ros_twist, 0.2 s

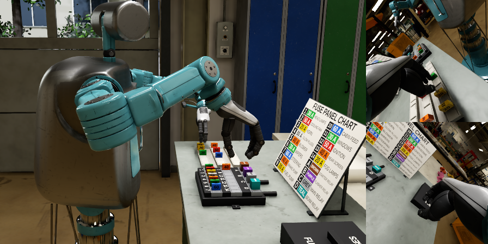R 417 -327 245, 0 0 -100, 100 1 0, 27, tips 15 26 124, 21 68 126, 4 68 125. L 398 385 73, 0 -17 -98, -1 98 -17, 15, tips 15 -32 124, 21 -62 125, 4 -62 125. Base. Camera 219 -1284 559, 6 97 -24, 100 -6 1

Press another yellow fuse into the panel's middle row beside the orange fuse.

right_twist: {linear: {x: 0.000, y: 0.000, z: 0.000}, angular: {x: 0.00, y: 0.00, z: 0.00}}
right_gripper: {position: 0.027}
right_thumb: {thumb_x: 0.000, thumb_y: 0.000, thumb_z: 0.000}
right_index: {index_x: 0.000, index_y: 0.000, index_z: 0.000}
right_middle: {middle_x: 0.000, middle_y: 0.000, middle_z: 0.000}
left_twist: {linear: {x: -0.012, y: 0.063, z: -0.045}, angular: {x: -0.01, y: -0.01, z: 0.00}}
left_gripper: {position: 0.014}
left_thumb: {thumb_x: 0.000, thumb_y: 0.000, thumb_z: 0.000}
left_index: {index_x: 0.000, index_y: 0.000, index_z: 0.000}
left_middle: {middle_x: 0.000, middle_y: 0.000, middle_z: 0.000}
cmd_vel: {linear: {x: 0.000, y: 0.000}, angular: {z: 0.00}}
